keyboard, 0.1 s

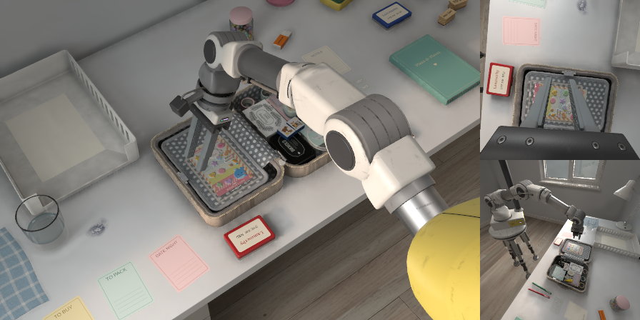R -121 929 716, -30 93 -20, -60 -1 80, 30. Camera 1036, -3 79 61, 100 4 0

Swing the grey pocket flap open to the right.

> a7 f11 w2
